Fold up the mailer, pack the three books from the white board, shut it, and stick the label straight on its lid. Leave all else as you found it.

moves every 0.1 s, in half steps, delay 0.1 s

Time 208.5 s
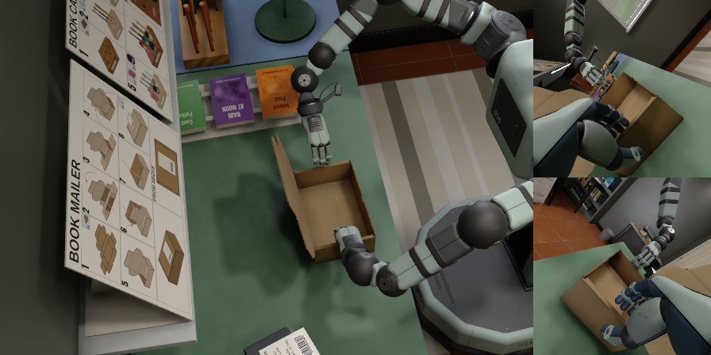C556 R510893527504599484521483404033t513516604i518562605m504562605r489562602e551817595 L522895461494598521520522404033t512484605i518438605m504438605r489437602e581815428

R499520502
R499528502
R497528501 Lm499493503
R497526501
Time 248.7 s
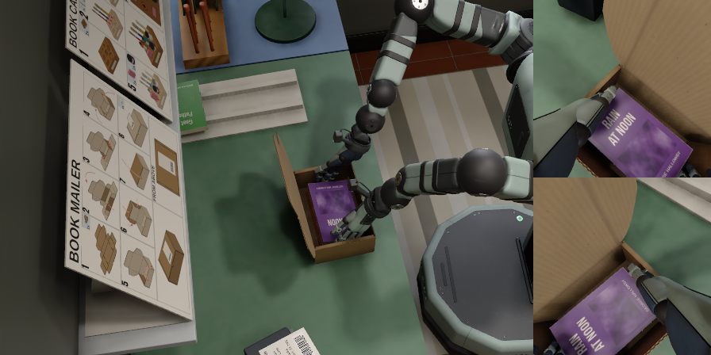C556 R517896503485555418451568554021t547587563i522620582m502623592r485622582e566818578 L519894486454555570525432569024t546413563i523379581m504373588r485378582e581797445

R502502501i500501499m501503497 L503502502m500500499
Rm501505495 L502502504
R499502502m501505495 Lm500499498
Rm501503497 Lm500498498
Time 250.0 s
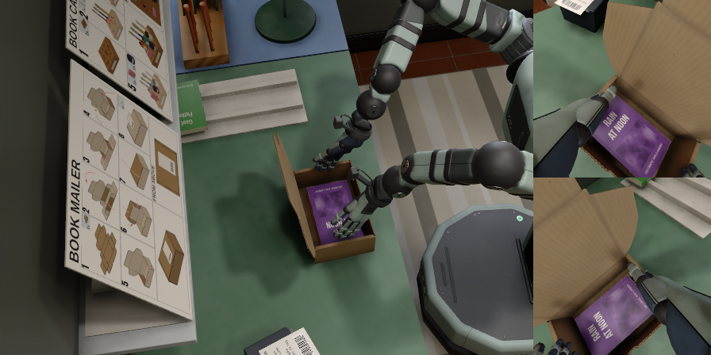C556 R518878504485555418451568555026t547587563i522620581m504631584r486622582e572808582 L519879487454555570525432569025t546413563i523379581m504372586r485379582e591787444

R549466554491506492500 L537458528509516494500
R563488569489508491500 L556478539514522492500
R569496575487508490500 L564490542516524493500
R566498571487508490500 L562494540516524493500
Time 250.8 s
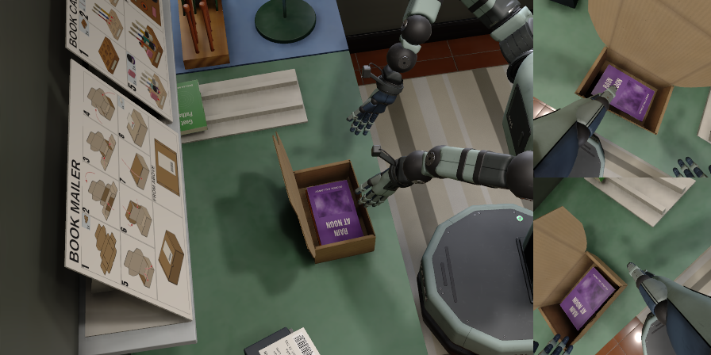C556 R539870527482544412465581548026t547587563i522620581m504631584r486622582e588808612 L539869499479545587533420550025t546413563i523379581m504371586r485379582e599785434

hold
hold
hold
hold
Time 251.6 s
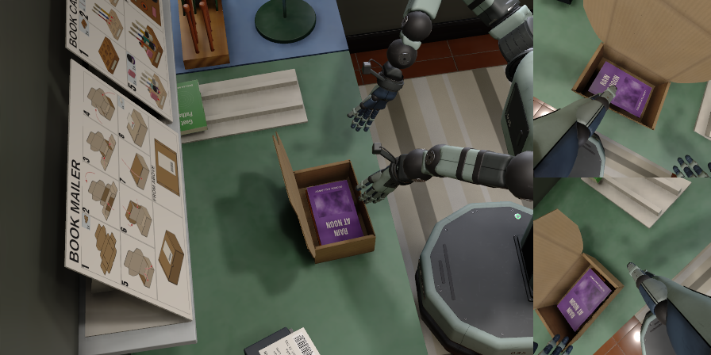C556 R537870530482545413465580549026t547587563i522620581m504631584r486622582e584808616 L536869503479544587534420549025t546413563i523379581m504371586r485379582e596786439

L498504508 B525458500
B529452500
B533447501
B534445501
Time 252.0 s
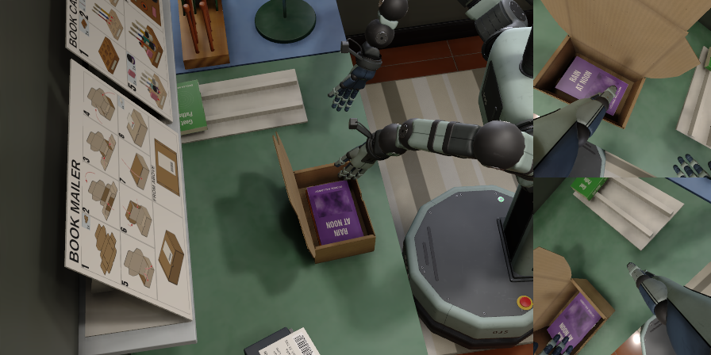C556 R524871551482545412465580548026t547587563i522620581m504631584r486622582e572808636 L523869524480545587534420549025t546413563i523379581m504371586r485379582e584786458

B534444501
B532447501
B530451501
B526457501
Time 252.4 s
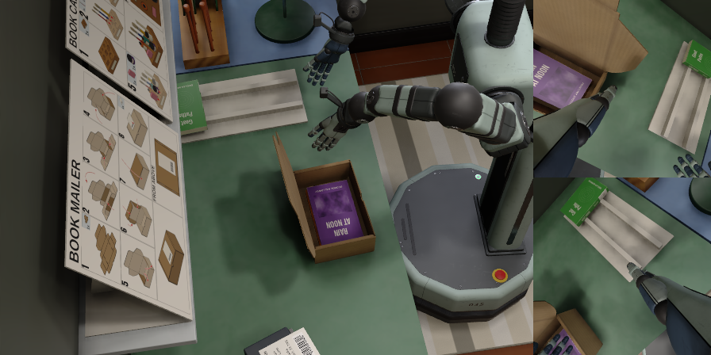C556 R509871574483545412465581548026t547587563i522620581m504631584r486622582e557808659 L509869547479545587533420549025t546413563i523379581m504371586r485379582e570786481

B521465500
B516474500
B509485500
hold
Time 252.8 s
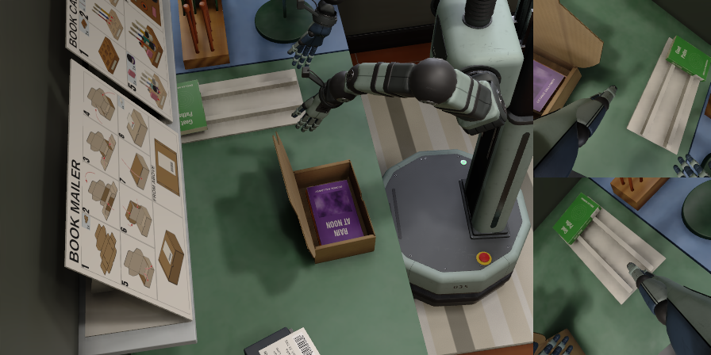C556 R501871586483545412465581548026t547587563i522620581m504631584r486622582e550808670 L501869559479545587533420550025t546413563i523379581m504371586r485379582e563786492

hold
hold
hold
hold
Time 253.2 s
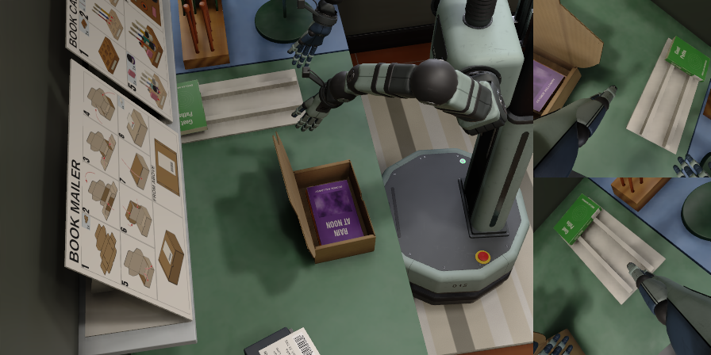C556 R502870584483545412465580548026t547587563i522620581m504631584r486622582e550808670 L502869557479544587534420549025t546413563i523379581m504371586r485379582e563786492

hold
hold
hold
hold
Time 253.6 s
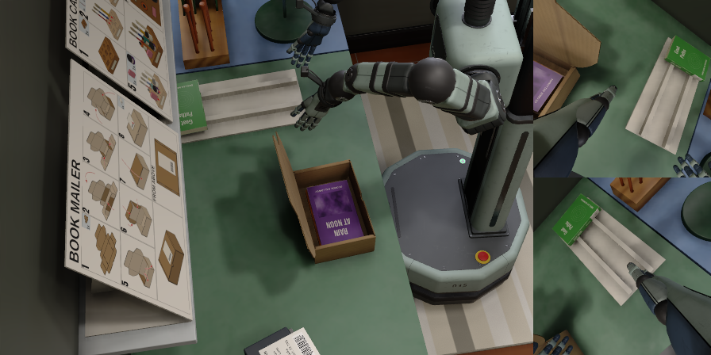C556 R502870585483545412465580548026t547587563i522620581m504631584r486622582e550808670 L502869558479545587533420549025t546413563i523379581m504371586r485379582e563786492

hold
R477508507500498507500 L479508508499498506500
R448514515499496513500 L454514514499496513500
R425522522497494520500 L434522520497494520500
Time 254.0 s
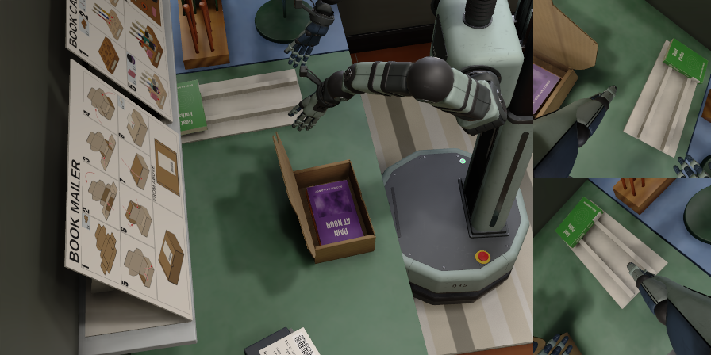C556 R497872586482544412460579547026t547587563i522620581m504631584r486622582e549810671 L497870559476544586537422550025t546413563i523379581m504371586r485379582e559787495

R413524526497494524500 L420526523497492524500
R408526528496494526500 L416526526498492527500
R409524526496494526500 L417524524498492527500
R412524525498494527500 L418524522498492527500
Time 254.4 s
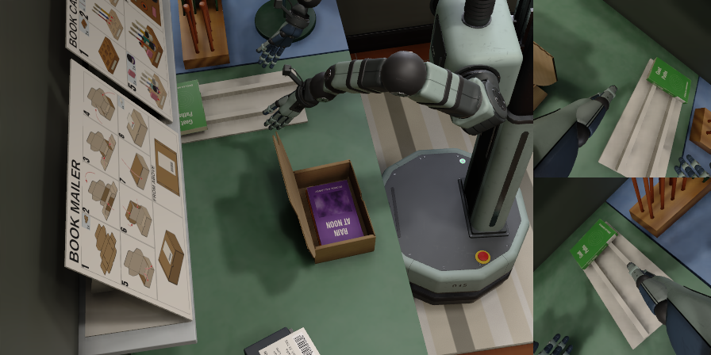C556 R477877592480538410445572543026t547587563i522620581m504631584r486622582e545818672 L478875565464540584547430554025t546413563i523379581m504371586r485379582e548793505

R412524525498494527500 L417524524499492525500
R409524526498494527500 L417524524499492525500
R409524526496494526500 L417524524496492526500
R410524524496494526500 L418526522496492526500
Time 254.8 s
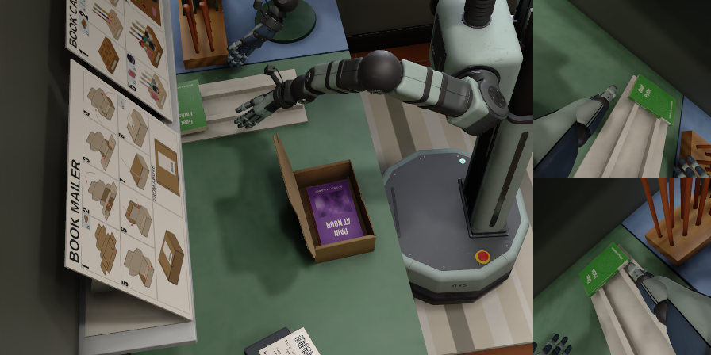C556 R460881597478533408432562539026t547587563i522620581m504631584r486622582e542824671 L462880570454535582555439557025t546413563i523379581m504371586r485379582e540800512

R410524524497494524500 L418526522498492527500
R422522520498496522500 L427522519498492522500
R441516515498496518500 L445518513498494518500
R470508507498498511500 L471508506
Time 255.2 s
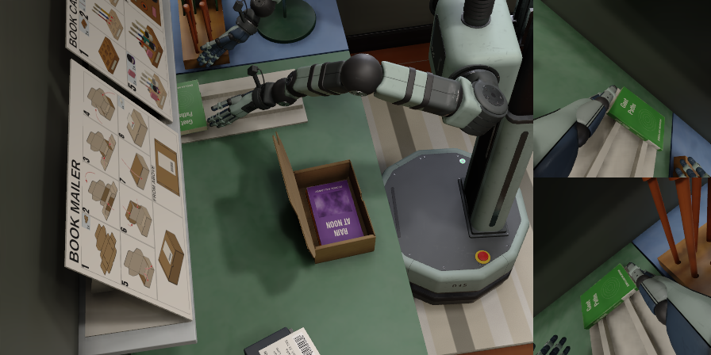C556 R440886602477527407420549534026t547587563i522620581m504631584r486622582e534836664 L444885575444527578562452561025t546413563i523379581m504371586r485379582e531816524

L493502500500498504500
hold
hold
hold
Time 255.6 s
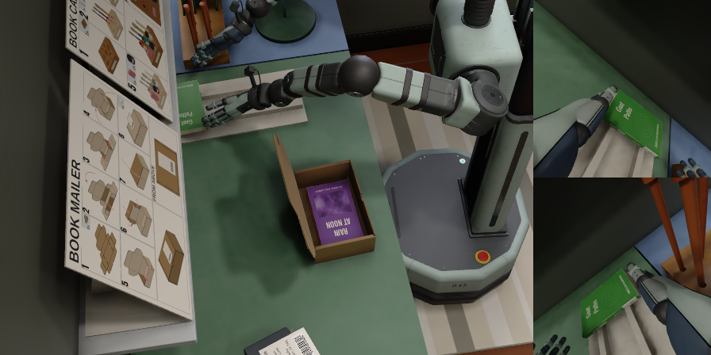C556 R439886603477526406419548533026t547587563i522620581m504631584r486622582e534837663 L443885576443527578563453562025t546413563i523379581m504371586r485379582e531817525

hold
R500500496
R500500496 L500500496
hold
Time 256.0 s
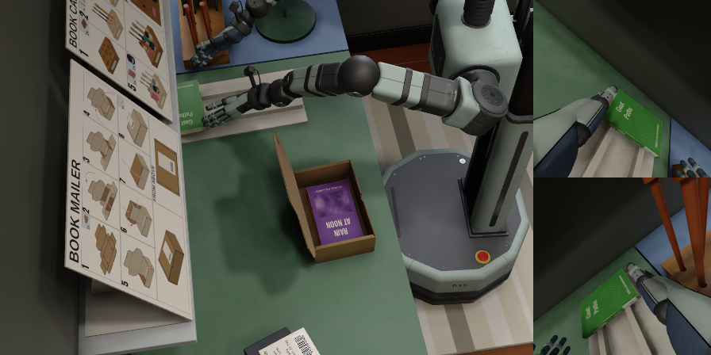C556 R439886602477526406419548534026t547587563i522620581m504631584r486622582e533837663 L442885576443527578563453562025t546413563i523379581m504371586r485379582e531817525

hold
hold
R494516491 L491518499
R482534484 L479534499
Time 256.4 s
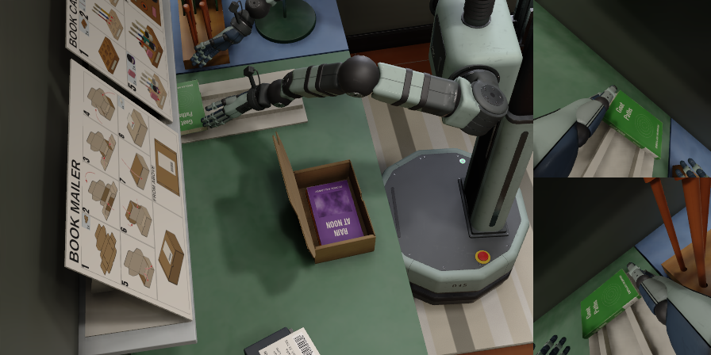C556 R438886602477526406419548534026t547587563i522620581m504631584r486622582e533837663 L442885575443526578563453562025t546413563i523379581m504371586r485379582e531817525

R474548477 L471550498
R474550474 L468550502
R488536474 L479536511
R504518474 L496516518
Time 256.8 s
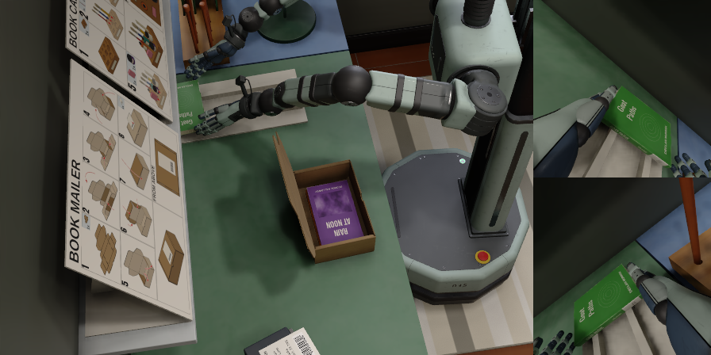C556 R433896597477526406419548533026t547587563i522620581m504631584r486622582e528846653 L435895576443527578563453562025t546413563i523379581m504371586r485379582e527829528

R523502481 L515502521
R538500488 L533498518
R551500496m500499501e517488541 L549498516
R561500500r500498502 L560500513
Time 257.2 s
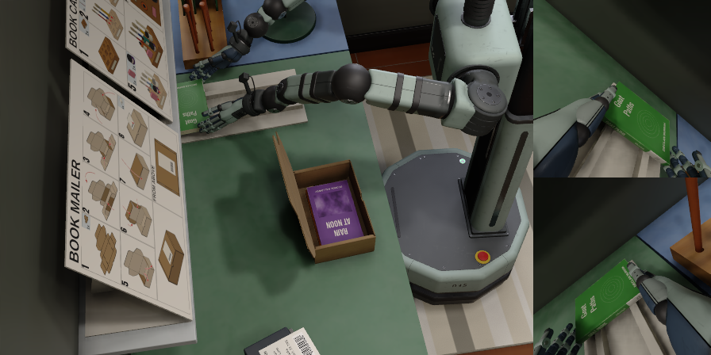C556 R439897595476527407419548534026t547587563i522620581m504632582r485624579e531844658 L441896580443527577562453563026t546413563i523379581m504369583r485377580e528827529

R566500503 L565500512
R568498504r500497503 L568500511m500503504r501502502e511466502
R568498504m500497503r500497504 L567500513r501502503e511468505
R565500505m500497504 L565500512e511472502
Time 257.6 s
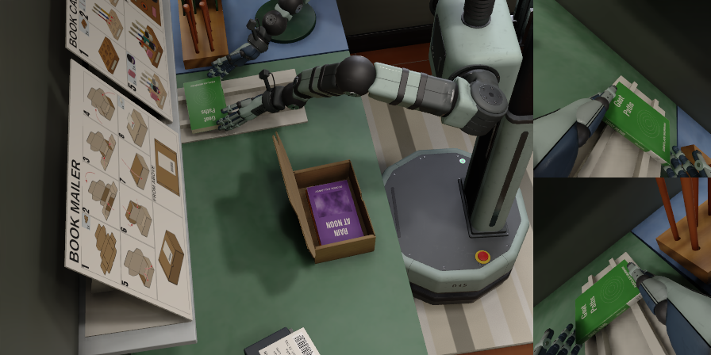C556 R453897597476527407419548535026t547587563i522620581m504631583r485623580e537841669 L454896582443527577562453563026t546413563i523379581m504369583r485377580e530820530

R550498510m500496505 L553498502m499503503
R533500515m500495505r500496504 L540498489r501503503
R513498524r500497503 L524498477m500503503r501503503
R501500529 L513500468
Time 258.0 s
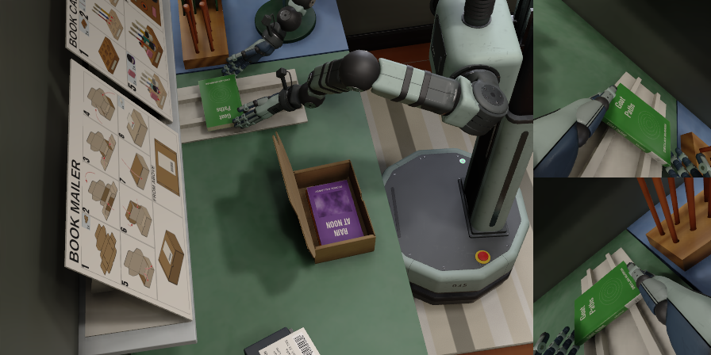C556 R460896600476526406419548534024t547587563i522620581m503627587r485620583e541840674 L463895581443527578563453562025t546413563i523379581m503372586r485379583e531817529

R498500522m500502498r500501499 L506500475m501500500r500499499
Rm500502498r500502498 Lm500499499r499498498
Rm500502498
hold
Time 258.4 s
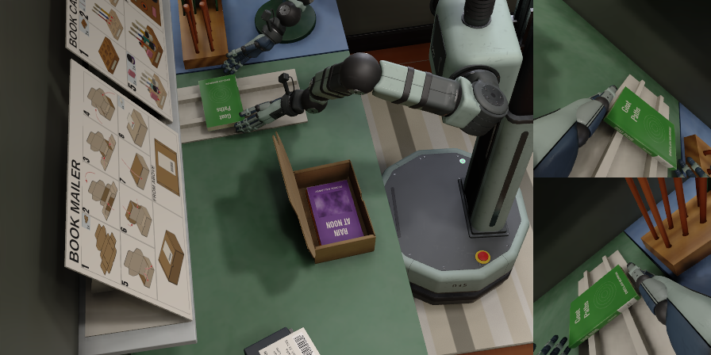C556 R460896604477526406419548533025t547587563i522620581m503628586r485621582e543840676 L463895577443527578563453562025t546413563i523379581m504372586r485378582e531816525

R499500497501500498500 L501500498501500498500
R491494495504500490500 L490494496504500490500
R482484491504500482500 L480484495505500480500
R471476489505500473500 L470476491506500471500
R465472488508500465500 L466472491507500466500
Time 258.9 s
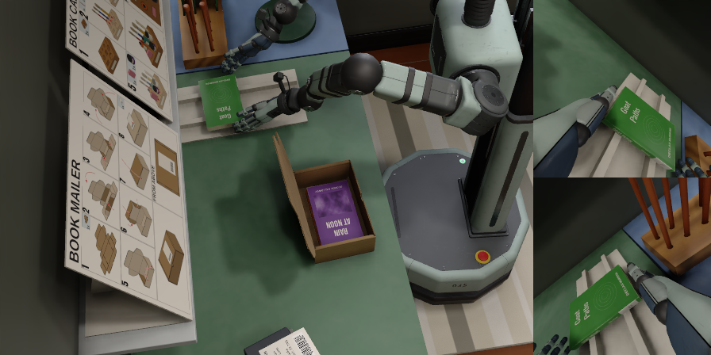C556 R457894603479530407424555534025t547587563i522620581m503628586r485621582e540835672 L460893577446530578557445561025t546413563i523379581m503372586r485378582e532813522

R462468489509500463500 L463470491507500462500
R462468489507500462500 L463470491507500462500
R465472488507500462500 L463470491509502463500
R467472489509498463500 L463472491508502465500
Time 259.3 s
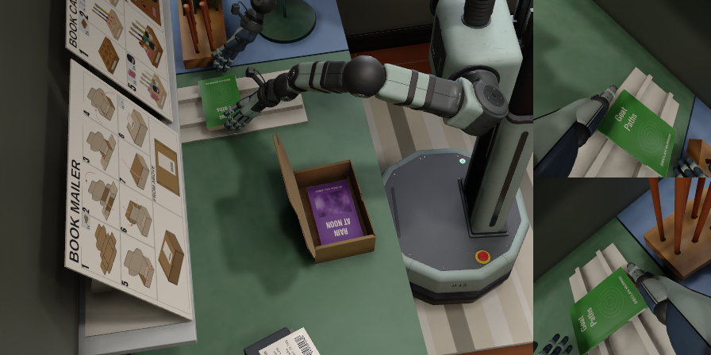C556 R450889602488538408439570537025t547587563i522620581m503628586r485622582e534829662 L453888576454539580542431558025t546413563i523379581m503372586r485378582e533812520

R471476489508498468500 L468476492505500468500
R479480489506500475500 L477482495504500474500
R490488494503500488500 L490488496502500485500
hold
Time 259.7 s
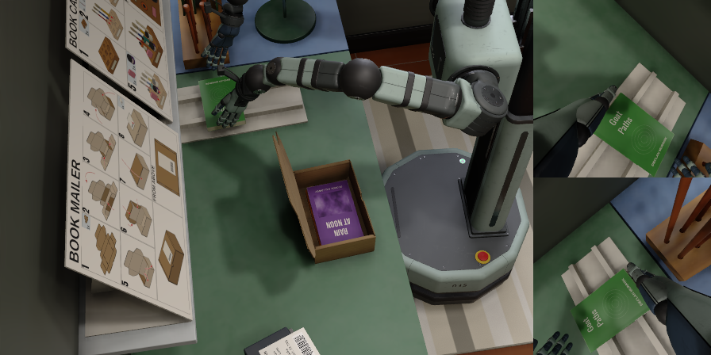C556 R442883600499545411458581541025t547587563i522620581m503628586r485622582e526829639 L446882574465545582523419554025t546413563i523379581m503372586r485378582e531816522

R506500501500500500500
hold
hold
R503502499
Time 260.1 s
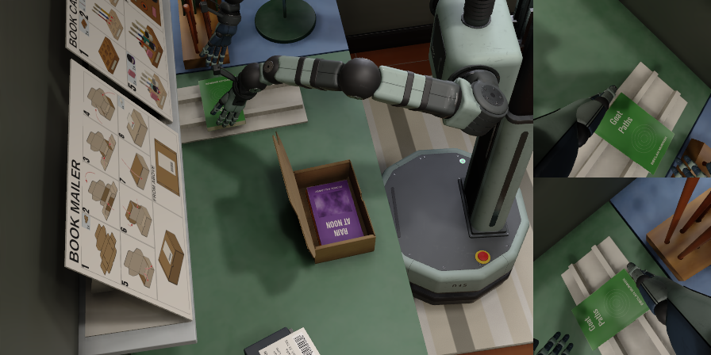C556 R442883600499545411459581541025t547587563i522620581m503628586r485622582e526829639 L446882574465545582523419555025t546413563i523379581m503372586r485378582e531816522

R501514498 L500514500
R499532494 L497532505502502501500
R499546494500502500500 L496546507
R500548493 L497550505
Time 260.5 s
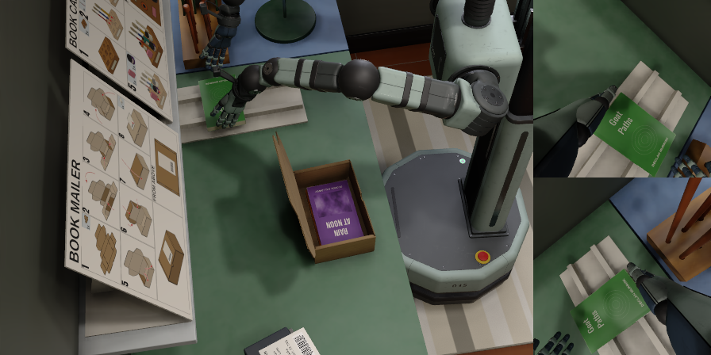C556 R441887599499545411459581541025t547587563i522620581m503628586r485622582e525833637 L445886575466545582523419554025t546413563i523379581m503372586r485378582e529820523

R504536490 L499538509
R507518481 L499520516
R510506476 L498506522
R511502474 L499502525
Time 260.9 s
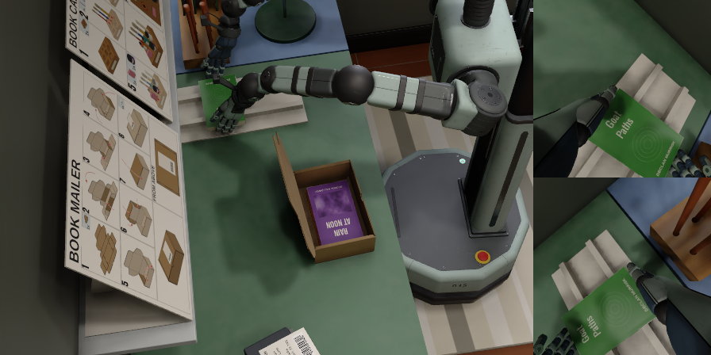C556 R441893596498545411459581542025t547587563i522621581m503629586r485622582e524835636 L444893578466545583523419554025t546413563i523379581m503371586r485378582e528825526

R509500477m500499501 L501502522r500500499
Rm500499502 L501502517i500501501
Rm500499502r500497504 Li500502503r501503503
R508502486m500498503 Li499503504r501504505
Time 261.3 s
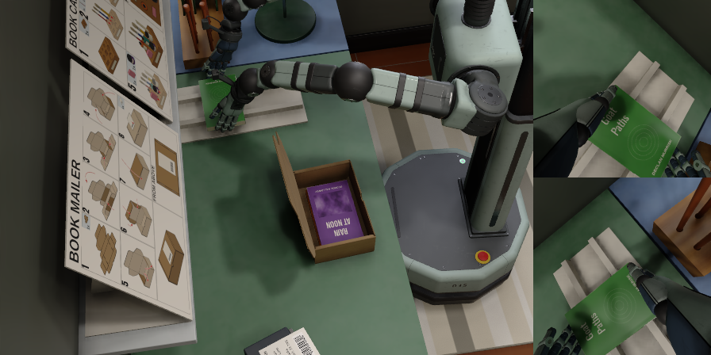C556 R442893595497546411459580543028t547587563i522623578m503632582r485625578e524834636 L443893580465546581522420556028t546413563i523376577m503368582r485375578e528826529

Ri501496505m500497504r500496505 L504500509i499504505m500504505r501505506
Rr500494507 Li499505506r500505507
R507492485m500496505 L503490511m500505506
R509474482i500495506 L502474515i499506507m500505506r500504505
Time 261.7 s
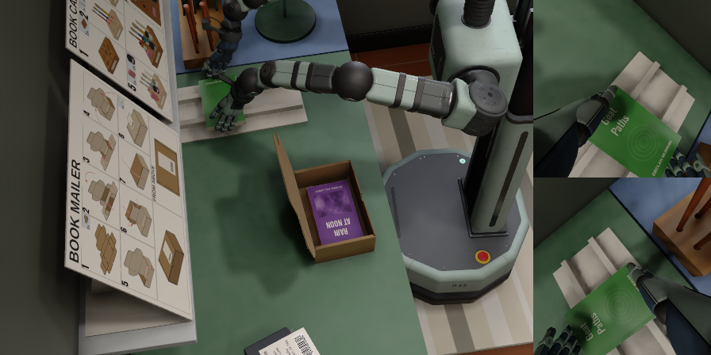C556 R442893595497547412459580544028t547587563i523623578m504632582r485624579e525834636 L443893580465547581522420556028t546413563i523377578m503369583r485376579e528825529

R513456480i500494507m500496505r500494507 L507456516i499507507m501506507r501506506
R521442478m500495506r500493508 L515442514504504500500i500507508r501506507
R540444473495498497500i500493508 L532442508506506499500m501507507r501506507
R568456466493500496500m501494506r500492509 L557454502507508500500i500506507m500507507
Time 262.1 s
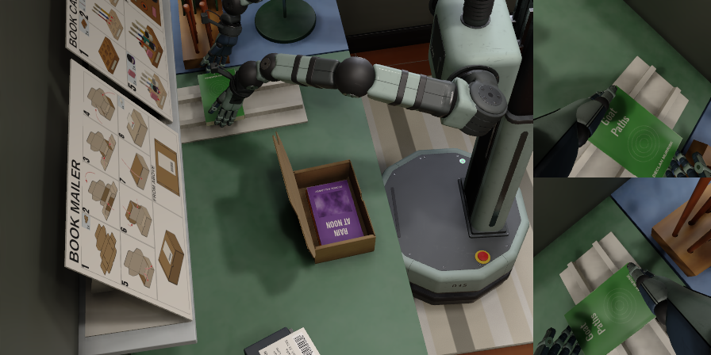C556 R442886594496548412459580545028t547587563i523623578m504632582r485624578e526829637 L444886580465548580522420557027t546413563i523377578m504369584r485376579e530820528

R588470460493500496500i500492509m501494507r501491509 L579468497508510498500i499507508m500507507r501507507
R596476455493502496500m500493508r501491510 L590476494508512498500i499508508r500507508
R596478455494502494500i500491509m500492508r500491510 L590478494508512498500i499508509m500506507
R596480455494502494500i500491509m500492508 L589480496508512498500i499509509m500507508r500507508e535450451
